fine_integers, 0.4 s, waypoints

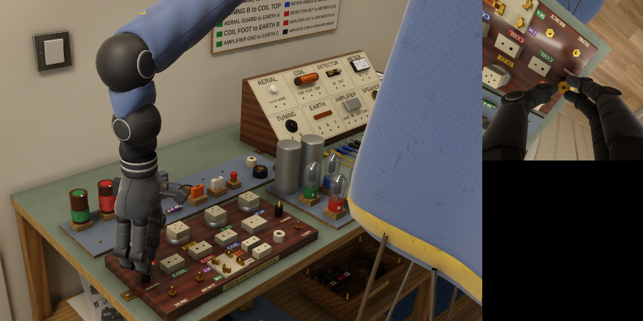R 519 237 75, 0 -1 -100, -51 86 -1, 11, tips 0 -19 177, 15 16 178, -15 13 178. Base. Camera -166 665 670, 65 -62 -44, -68 -73 4
51859,23750,7478,8353,-30265,134,1116,0,-1917,17661,1517,1586,17750,-1517,1312,17794,0,0,0

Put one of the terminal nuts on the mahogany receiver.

51535,23646,7493,-3983,-31177,140,0,0,-760,17256,1517,521,17349,-1517,657,17578,-3,-1,2
